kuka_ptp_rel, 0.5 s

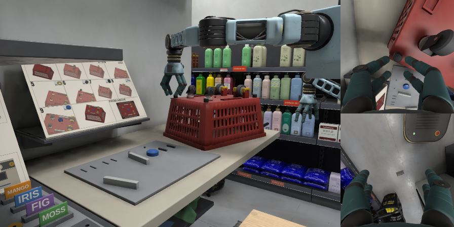R joints -12 15 7 126 18 -115 -87, 334 -301 47, 0 0 -100, 0 100 0, 112, tips 19 -66 131, 19 66 131, -19 66 131, -19 -66 131. L joints 88 59 -87 72 -92 90 -137, 543 418 206, 2 1 -100, -87 -50 -2, 30, tips 19 23 130, 19 -23 131, -19 -22 131, -19 22 130. Torso joints 740. Base. Camera -417 1023 303, 84 -51 -17, -52 -85 0

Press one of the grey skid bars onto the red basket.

R: PTP_REL {A1 -0.06, A2 0.30, A3 -0.13, A4 0.10, A5 0.29, A6 0.03, A7 0.33}
L: PTP_REL {A1 5.48, A2 -1.18, A3 -1.09, A4 -2.09, A5 2.02, A6 5.05, A7 -0.80}
L: GRIP(30.3)
L: SET_thumb({thumb_x 0.0, thumb_y 0.3, thumb_z 1.0})
L: SET_middle({middle_x 0.0, middle_y -1.1, middle_z 0.1})
